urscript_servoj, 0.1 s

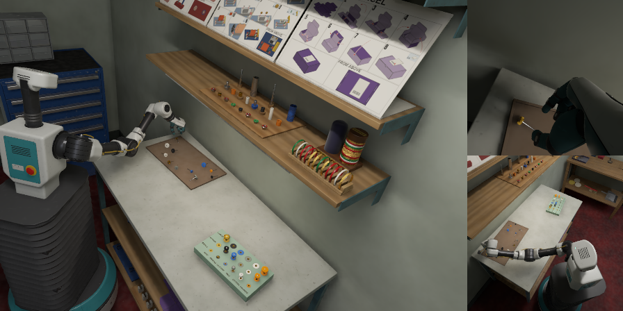R joints 64 13 56 -16 -84 45, 690 -422 71, 7 5 -100, 57 -82 0, 18, tips 15 24 124, 15 70 125, 6 43 74, -10 40 66, -21 39 60. Torso joints 238. Base. Camera -1047 -941 1189, 82 7 -57, 18 -98 13
servoj([1.1226, 0.2229, 0.9824, -0.2793, -1.4613, 0.7932])
rq_move(208)
set_thumb([0.015, 0.024, 0.124])
set_index([0.015, 0.070, 0.125])
set_middle([0.006, 0.043, 0.074])
set_ring([-0.010, 0.040, 0.066])
set_little([-0.021, 0.039, 0.060])
set_torso([0.238])
set_base([0.000, 0.000, 0.0000])

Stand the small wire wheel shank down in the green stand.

servoj([1.1355, 0.2090, 0.9294, -0.2979, -1.4287, 0.8175])
rq_move(220)
set_thumb([0.015, 0.028, 0.124])
set_index([0.015, 0.066, 0.125])
set_middle([0.006, 0.044, 0.074])
set_base([0.000, 0.000, 0.0004])
